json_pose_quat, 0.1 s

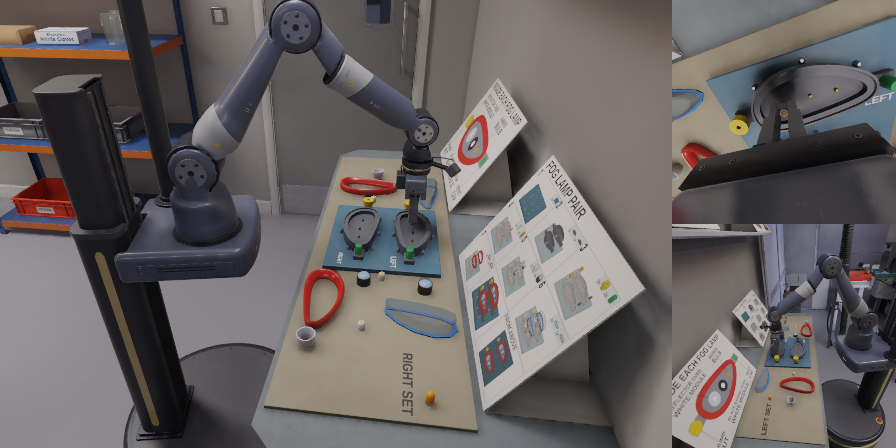R 557 -3 60, 1 0 -100, -20 -98 0, 13. Base. Camera 307 -953 625, 6 85 -52, 100 -7 -1
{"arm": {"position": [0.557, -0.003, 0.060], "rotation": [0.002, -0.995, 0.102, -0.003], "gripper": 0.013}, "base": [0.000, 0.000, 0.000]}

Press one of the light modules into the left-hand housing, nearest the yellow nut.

{"arm": {"position": [0.558, -0.002, 0.060], "gripper": 0.007}}
